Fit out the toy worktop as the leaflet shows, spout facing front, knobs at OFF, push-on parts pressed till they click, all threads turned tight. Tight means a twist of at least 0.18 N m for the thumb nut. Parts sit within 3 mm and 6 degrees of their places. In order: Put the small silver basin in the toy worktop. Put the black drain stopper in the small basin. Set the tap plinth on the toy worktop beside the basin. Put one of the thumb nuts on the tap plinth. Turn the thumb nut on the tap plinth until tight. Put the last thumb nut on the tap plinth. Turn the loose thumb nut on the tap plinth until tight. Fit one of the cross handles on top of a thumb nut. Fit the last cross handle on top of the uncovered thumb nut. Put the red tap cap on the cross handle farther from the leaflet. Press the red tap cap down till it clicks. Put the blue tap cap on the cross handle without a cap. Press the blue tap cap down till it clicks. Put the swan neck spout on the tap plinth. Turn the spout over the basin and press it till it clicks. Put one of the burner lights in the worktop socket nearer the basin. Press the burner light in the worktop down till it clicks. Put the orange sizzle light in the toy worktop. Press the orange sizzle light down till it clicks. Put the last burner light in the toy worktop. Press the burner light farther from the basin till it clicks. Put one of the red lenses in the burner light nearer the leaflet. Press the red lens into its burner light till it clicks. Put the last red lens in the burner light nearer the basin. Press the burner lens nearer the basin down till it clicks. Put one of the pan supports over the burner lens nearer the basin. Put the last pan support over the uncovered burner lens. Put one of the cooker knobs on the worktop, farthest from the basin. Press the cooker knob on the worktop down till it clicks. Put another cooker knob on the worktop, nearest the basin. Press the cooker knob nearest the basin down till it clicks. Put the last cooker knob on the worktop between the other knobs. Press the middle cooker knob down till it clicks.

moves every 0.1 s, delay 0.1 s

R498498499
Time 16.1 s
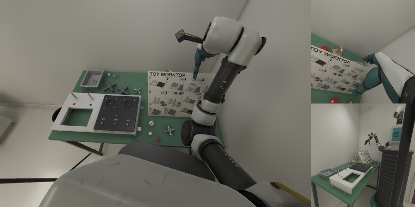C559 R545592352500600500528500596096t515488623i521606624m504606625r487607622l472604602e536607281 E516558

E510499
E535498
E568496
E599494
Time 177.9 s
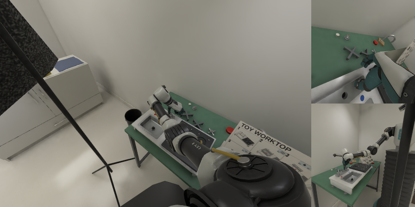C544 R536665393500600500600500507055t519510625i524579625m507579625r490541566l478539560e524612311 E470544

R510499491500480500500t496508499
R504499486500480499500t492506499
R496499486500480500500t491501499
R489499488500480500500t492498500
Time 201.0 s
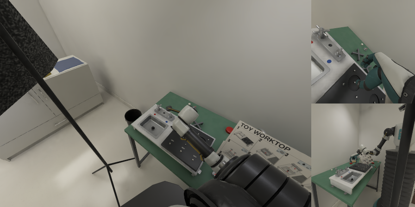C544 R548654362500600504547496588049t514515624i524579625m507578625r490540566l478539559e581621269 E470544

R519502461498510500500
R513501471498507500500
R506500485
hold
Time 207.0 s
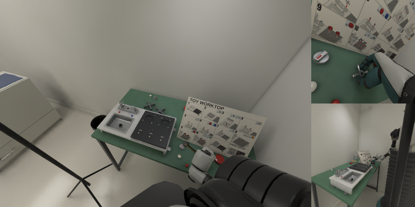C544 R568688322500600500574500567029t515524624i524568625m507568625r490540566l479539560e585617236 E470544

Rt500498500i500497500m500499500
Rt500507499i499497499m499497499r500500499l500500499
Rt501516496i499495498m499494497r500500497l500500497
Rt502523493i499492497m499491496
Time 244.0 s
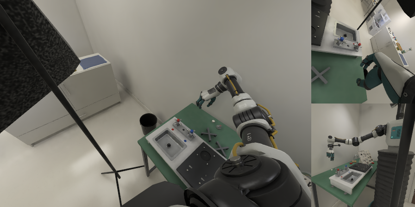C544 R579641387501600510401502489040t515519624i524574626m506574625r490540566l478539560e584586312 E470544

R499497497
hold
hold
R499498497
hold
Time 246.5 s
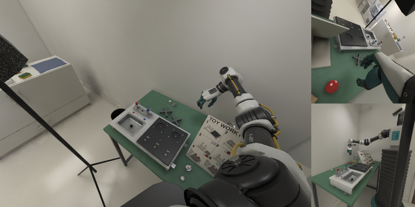C544 R580641386501600510401502489040t515519624i524574626m506574625r490540566l478539560e588586308 E470544

B457486472
B463488475
B468490479
B476492484
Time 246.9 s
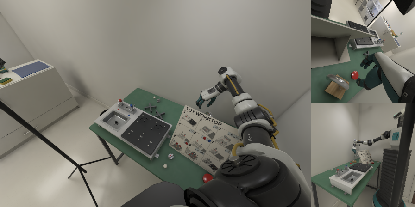C544 R578641387501600510401502489040t515519624i524574626m506574625r490540566l478539560e585586310 E470544

B486495491
hold
hold
hold
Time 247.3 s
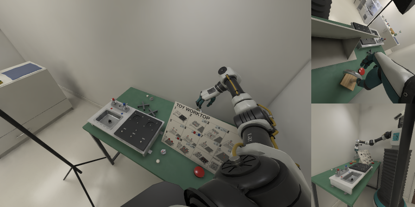C544 R578641388501600510401502489040t515519624i524574626m506574625r490540566l478539560e582587313 E470544

hold
hold
hold
hold
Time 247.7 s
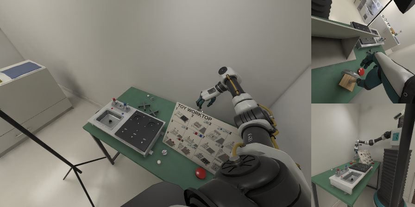C544 R579641387501600510401502489040t515519624i524574626m506574625r490540566l478539560e585586311 E470544

hold
hold
R498504501499501500500t500503500i500496500m500497500
R499511503498501501500t500505500i500495500m500496500
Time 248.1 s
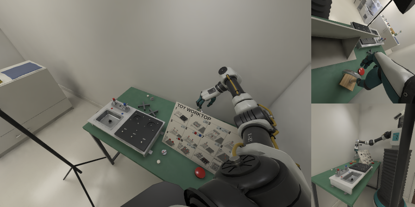C544 R579641387501600510401502489040t515519624i524574626m506574625r490540566l478539560e584586312 E470544

R499515503497501502500i500495500m500496500
R498515502497501501500t501500500i500499500m501500500
R498515501t501504499i500497499m500498499r500500499l500500499
R497513498t500502500i500499500m500499500r500500499l501500500e470477527
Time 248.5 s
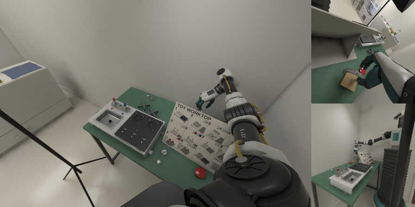C544 R579647389499600506400500491032t515523624i524569626m506570625r490540566l478539560e572584321 E470544

R496507496500500500500t500503500i500498500e480479518
Rt500506499i500497500m500497500r500500498l500500498
Rt500499500i500501500m500501500r500500501l500500501
Rm500500501r500500501l500500501
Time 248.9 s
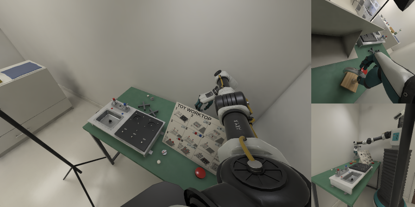C544 R579651389499600505400499491024t515528624i524566625m506568625r490540565l479539558e567579325 E470544

R499497495t500497501
R502498497502501499500e509511493
R503499497504501499500e522525479
R499501493504500499500
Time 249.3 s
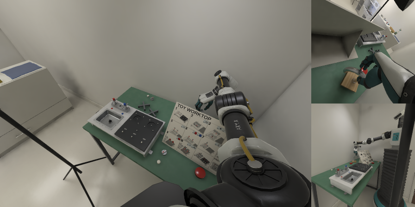C544 R580651389500600507400500491029t515525624i524569625m506569626r490540566l479539560e570583322 E470544

R496502490505499500500
R495501492505499500500
R497499495
hold
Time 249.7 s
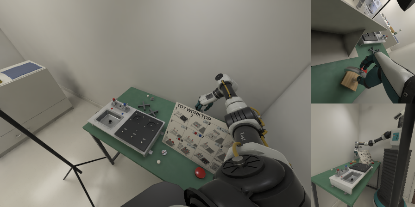C544 R579652388500599513400502490029t515525624i524569625m506569626r490540566l479539560e580590313 E470544

hold
hold
Rt500503500i500498500m500497500
Rt500505500i500495500m500494500
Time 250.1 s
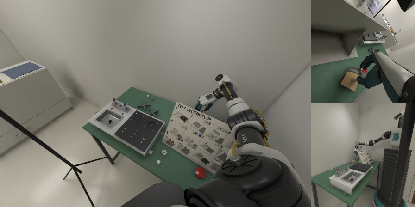C544 R579653388500599513400501490029t515525624i524569625m506568626r490540566l479539560e580590312 E470544

R499498497t500505500
Rt500505500i500495500m500494499
Rt500504500i500495500m500494499
Rt500504500i500495500m500494500
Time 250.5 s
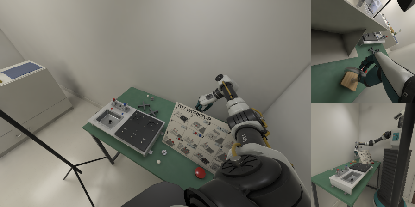C544 R579653388500599513400501490017t515531624i524563625m506562625r490540566l479539560e580590313 E470544

Rt500499500i500495500m500500499
Rt500504499i500499499m500499499
Rt501516495i499494498m500494497r500500498l500500498
Rt503528490i498489496m499488495r500500497
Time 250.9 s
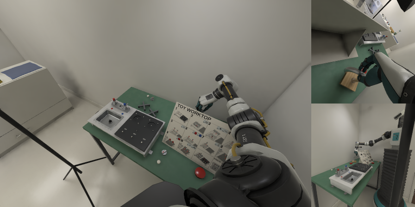C544 R579653388500599513400501490015t515531625i524560625m506560625r490540566l479539560e580590313 E470544

Rt503531486i497485494m499485493l501500497
R499495497t503530487r500500497l501501497
R499492497i497484494m499485493r500500497
R499486497r500500497l501500498
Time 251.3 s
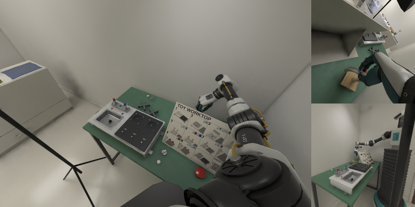C544 R579652388500599513400501490011t515534624i523560625m506559625r490540562l479540556e581590312 E470544

R498482497m499485493r500500497l500500498
R499480496
R499479496r500501497l500500498
R497473498499504500500
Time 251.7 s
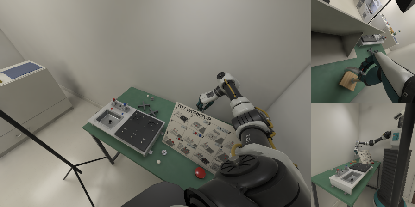C544 R579646388500599513400502490011t515534624i523560625m506559625r490540559l479540554e585588310 E470544

R493466501497508501500i498485494l500501498
R490461503496512501500
R489460505495515500500r499501499
R488461506495516500500
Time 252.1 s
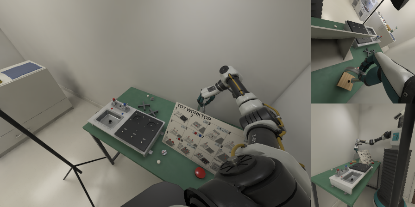C544 R576634389501600509400501502011t515534624i523560625m506559625r490541557l478541552e590583308 E470544

R487462506495515501500l500501499
R488467505496513501500r500501499
R491476503496510501500
R495485502498506501500
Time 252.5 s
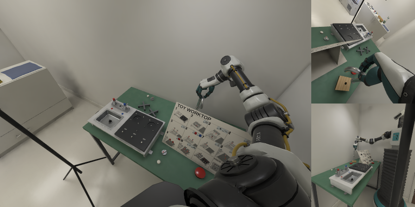C544 R572621391501600502402501521011t515534624i523560625m506559625r490542556l478542551e590579309 E470544

R498492500
R499497498500501500500
R499498498
hold
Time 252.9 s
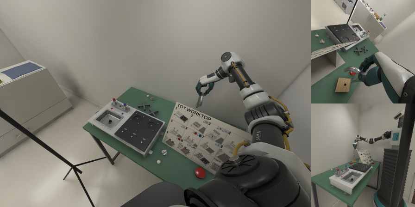C544 R571619392501600501403501525011t515534624i523560625m506559625r490542556l478542551e590579309 E470544

B501501501
B506506507
B514514516
B524523526
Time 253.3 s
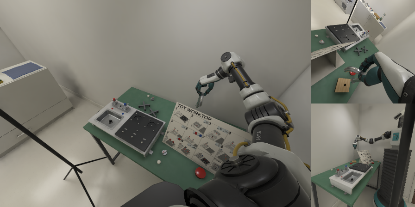C544 R571619392500600501403500525011t515534624i523560625m506559625r490542556l478542551e587579311 E470544

B532531535
B538538542
B542543547
B543545549
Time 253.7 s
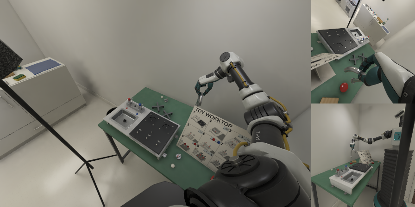C544 R570619392501600501403501525011t515534624i523560625m506559625r490542556l478542551e585579312 E470544

B544546551
B542544549
Rm499484492r500501500 B539540545
B534534539
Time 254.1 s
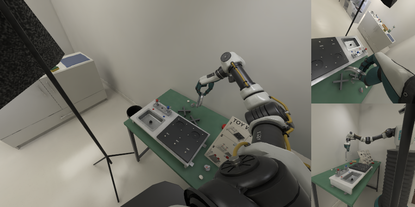C544 R572619391501600501403501525011t515534624i523560625m506559625r490542556l478542551e587579311 E470544

B527526530
B518518521
B509509510
hold
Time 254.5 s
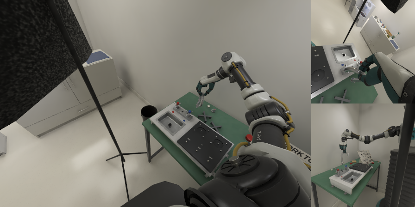C544 R573619391501600500403501525011t515534624i523559625m508559625r490543556l478542551e593578308 E470544

hold
hold
hold
hold
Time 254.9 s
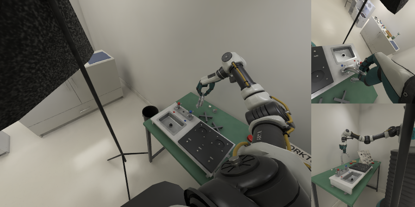C544 R572619392501600501403500525011t515534624i523559625m508559625r490543556l478542551e589579310 E470544

hold
hold
hold
R492494501498506501500
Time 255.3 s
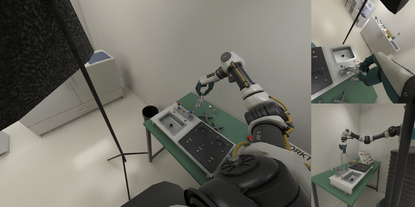C544 R572619392501600501403501525011t515534624i523559625m508559625r490543556l478542551e591579309 E470544

R481491506496513502500
R466488512493521503500
R458490516491528504500
R459504517491532506500
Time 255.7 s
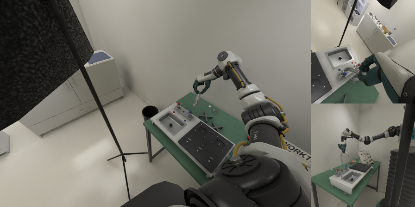C544 R563616395497600494410500543011t515534624i523559625m508559625r490543556l478542551e585583312 E470544

R467520514491532507500
R482528507494525506500t504529487i498486494m497483491
R493525502496516504500
R500514498499508502500
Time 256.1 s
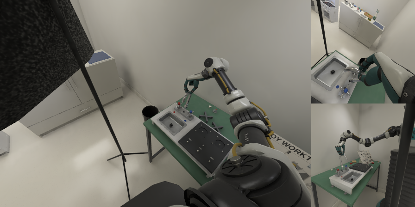C544 R552623400486598486432500573011t516533624i523560625m505558625r490543556l478542551e583590311 E470544

R500505498m501486492
Rt502530487m502488494
hold
hold
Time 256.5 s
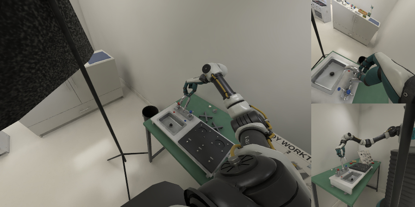C544 R552626400484598487435500576010t517533624i524560625m506557624r490543556l478542551e583591310 E470544

hold
Rt501529487m499486492
R500499499
hold
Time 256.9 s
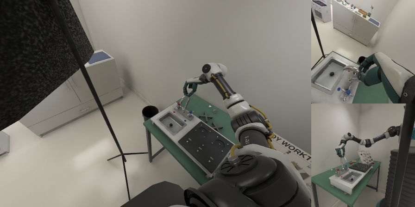C544 R552626400484598487435500576010t517533624i524560625m505557624r490543556l478542551e583591310 E470544

hold
hold
R498499499501498499500
R498501499502495499500
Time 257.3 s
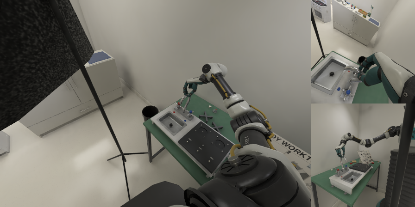C544 R552626400484598487435500576010t517533624i524560625m505557624r490543556l478542551e583591310 E470544

R498502499502494499500t500529487m500487493
R499502499502494499500
R499503499
R500504499
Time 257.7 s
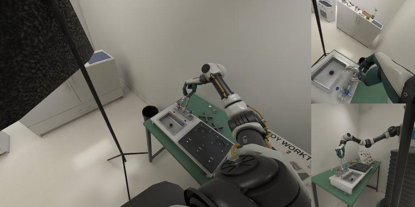C544 R552628400487598488429499571010t516533624i524560625m505557624r490543556l478542551e581592311 E470544

R500503498
R499502498
R499500498
hold
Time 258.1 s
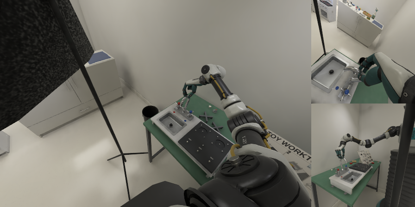C544 R552630400486598488430499571010t516533624i524560625m505557624r490543556l478542551e580592311 E470544

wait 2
R500498499
R501498500
R502499501
R502499501
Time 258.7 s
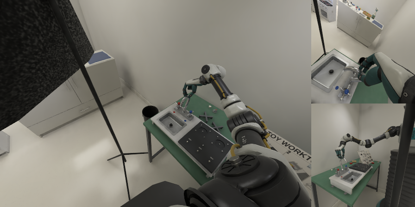C544 R552630401487598488429499571010t516533624i524560625m505557624r490543556l478542551e580592311 E470544

R502499500501500499500t500529487
R495499495504500496500
R488500489507500492500
R483501484509500490500
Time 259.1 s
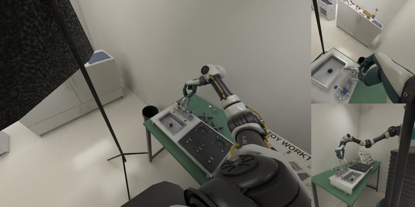C544 R551630400491599492429499571010t515534624i524559625m505558624r490543556l478542551e582593309 E470544

R482501483509500489500
R482502483509499489500
R482503485508499490500
R487503490506500494500
